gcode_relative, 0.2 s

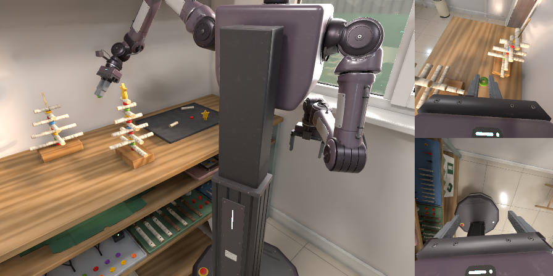R 308 -105 29, 0 0 -100, 0 -100 0, 110. L -64 719 259, -67 8 -74, 12 99 -1, 19. Base. Camera -739 -268 611, 75 48 -47, 53 -85 -1

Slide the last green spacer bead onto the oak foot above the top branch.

T2 G91 G1 X-27.8 Y23.8 Z13.0 A0.3 B-0.3 C-7.9 S0.0
